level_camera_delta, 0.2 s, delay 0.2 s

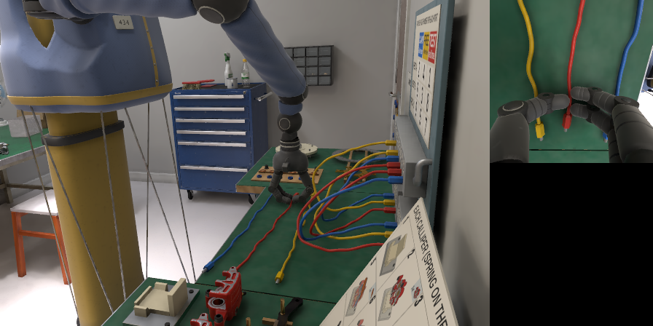R 126 495 1197, 1 100 3, -94 0 35, 1, tips 0 -15 160, 15 8 161, -15 9 161. Base. Camera 499, -1 29 96, 100 5 0

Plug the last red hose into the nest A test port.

R500468501497500501499t500506497i500495497m500494497 B500500500
